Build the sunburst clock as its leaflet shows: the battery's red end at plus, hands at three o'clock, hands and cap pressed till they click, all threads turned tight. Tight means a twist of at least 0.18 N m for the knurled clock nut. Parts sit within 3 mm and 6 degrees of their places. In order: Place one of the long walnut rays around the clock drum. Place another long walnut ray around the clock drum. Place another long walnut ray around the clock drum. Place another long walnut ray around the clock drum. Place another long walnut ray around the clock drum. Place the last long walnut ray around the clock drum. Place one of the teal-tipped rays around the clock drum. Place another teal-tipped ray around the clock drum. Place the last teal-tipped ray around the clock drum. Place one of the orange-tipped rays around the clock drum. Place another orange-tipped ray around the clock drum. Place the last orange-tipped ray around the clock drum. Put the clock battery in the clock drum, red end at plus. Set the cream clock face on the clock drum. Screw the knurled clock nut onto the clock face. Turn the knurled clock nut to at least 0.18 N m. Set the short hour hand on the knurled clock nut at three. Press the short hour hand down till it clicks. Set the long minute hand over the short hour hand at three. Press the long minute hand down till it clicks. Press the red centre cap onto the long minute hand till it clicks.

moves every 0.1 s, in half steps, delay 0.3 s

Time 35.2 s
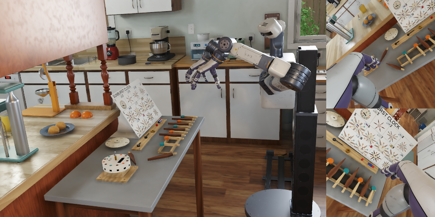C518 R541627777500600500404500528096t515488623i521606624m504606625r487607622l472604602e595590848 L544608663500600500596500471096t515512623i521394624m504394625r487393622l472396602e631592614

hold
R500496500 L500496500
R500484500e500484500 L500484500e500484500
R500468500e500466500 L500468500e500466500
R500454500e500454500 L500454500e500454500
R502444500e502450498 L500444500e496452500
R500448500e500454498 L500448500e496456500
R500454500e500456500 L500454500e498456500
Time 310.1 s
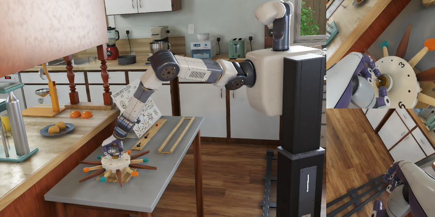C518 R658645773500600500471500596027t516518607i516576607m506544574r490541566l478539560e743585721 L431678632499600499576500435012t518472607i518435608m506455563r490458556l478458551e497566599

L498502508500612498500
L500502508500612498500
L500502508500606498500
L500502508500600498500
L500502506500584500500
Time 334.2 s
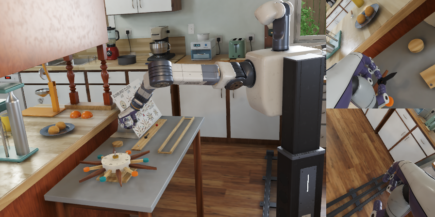C518 R657645773500600500471500596027t516518607i516576607m506544574r490541566l478539560e743585721 L443661672498600500596502470005t518468606i519440608m506455563r490457556l478458551e497570597

L467500380
L471506394
L477516419
L487530451
L493542478
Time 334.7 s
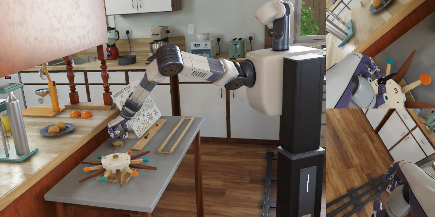C518 R658645773500600500471500596027t516518607i516576607m506544574r490541566l478539560e743585721 L434661641498600500596502470005t518468606i519440608m506455563r490457556l478458551e505559590

L498538496
hold
hold
hold
hold
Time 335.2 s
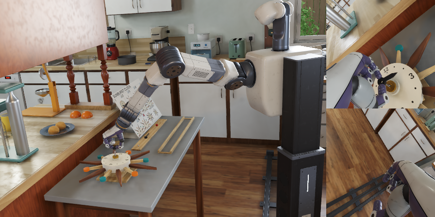C518 R657645773500600500471500596027t516518607i516576607m506544574r490541566l478539560e743585721 L432669632498600500595502470005t518468606i519440608m506455563r490457556l478458551e504564589

hold
L498504496502498496500
L498506492505496490500
L498504494507496490500
hold
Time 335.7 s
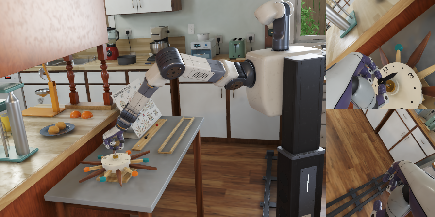C518 R658645773500600500471500596027t516518607i516576607m506544574r490541566l478539560e743585721 L432668632498600500596502471005t518468606i519440608m506455563r490457556l478458551e503563590

L500502502
L500506500
L500510498
L500512498
L500512500
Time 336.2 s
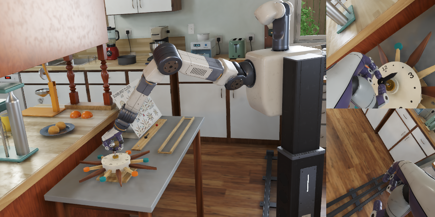C518 R658645773500600500471500596027t516518607i516576607m506544574r490541566l478539560e743585721 L432670631503600504596498473005t518468606i519440608m506455563r490457556l478458551e501561594

L500510500
L500510500
L500510500
L500510500
L500508500
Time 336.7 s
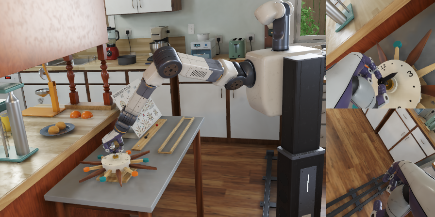C518 R658645773500600500471500596027t516518607i516576607m506544574r490541566l478539560e743585721 L432673631503600504596498473005t518468606i519440608m506455563r490457556l478458551e501564593

hold
L500504500
hold
L500506500
L500508500
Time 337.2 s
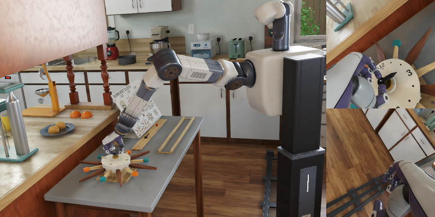C518 R658645773500600500471500596027t516518607i516576607m506544574r490541566l478539560e743585721 L432674631503600504596498473005t518468606i519440608m506455563r490457556l478458551e501565592

L500512500
L500514500500500498500
L498500500500500500500
hold
hold
